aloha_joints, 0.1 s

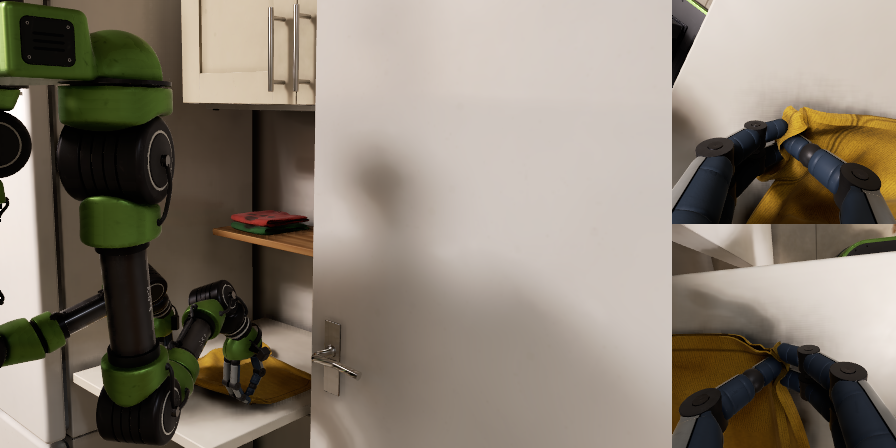R joints -34 1 107 -23 -72 -147, 475 -10 892, 3 -1 -100, -100 -1 -3, 0, tips 0 -11 144, 12 2 147, -12 2 146. L joints -8 -14 122 -24 -76 -142, 424 219 895, 0 -1 -100, 86 51 0, 0, tips 0 8 146, 12 -5 147, -12 -5 147. Torso joints 678. Camera -379 -1027 1492, 73 66 -17, 67 -74 2
[-0.133, -0.241, 2.132, -0.421, -1.330, -2.485, 0.00, 0.000, 0.008, 0.146, 0.012, -0.005, 0.147, -0.012, -0.005, 0.147, -0.590, 0.011, 1.868, -0.401, -1.262, -2.559, 0.00, 0.000, -0.011, 0.144, 0.012, 0.002, 0.147, -0.012, 0.002, 0.146, 0.678]

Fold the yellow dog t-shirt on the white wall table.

[-0.176, -0.312, 2.189, -0.444, -1.338, -2.441, 0.00, 0.000, -0.017, 0.131, 0.012, 0.014, 0.137, -0.012, 0.016, 0.136, -0.616, -0.059, 1.943, -0.414, -1.279, -2.538, 0.00, 0.000, 0.012, 0.132, 0.012, -0.016, 0.136, -0.012, -0.015, 0.136, 0.678]
